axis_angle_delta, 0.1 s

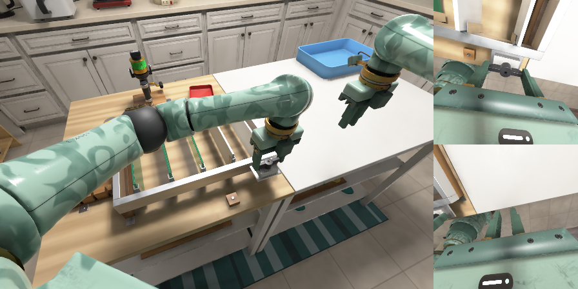R 635 -196 179, 0 0 -100, 64 -77 0, 20. L 484 -15 111, 0 1 -100, 65 -76 -1, 67. Base. Camera 133 5 542, 63 23 -74, 33 -94 -1

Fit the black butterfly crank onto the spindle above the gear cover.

right position: 0.0 0.0 0.0
left position: 0.1 0.0 -0.1; rotation: 0.63 -0.78 0.04 0.1; gripper: 8.6
base: 0.0 0.0 0.0
